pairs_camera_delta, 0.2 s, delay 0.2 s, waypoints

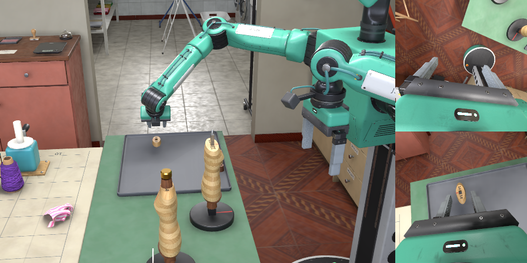R -160 -28 1866, -3 41 91, 100 -3 4, 46. L 260 51 1003, 1 90 44, -26 -42 87, 110. Base. Camera 1714, -1 -90 -44

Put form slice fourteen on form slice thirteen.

R: position x=-7 y=+19 z=+41 rotation rx=+0.0 ry=-3.0 rz=-2.0 | L: position x=+0 y=+1 z=-1 | base forward=+0 left=+0 turn_left=+0.0
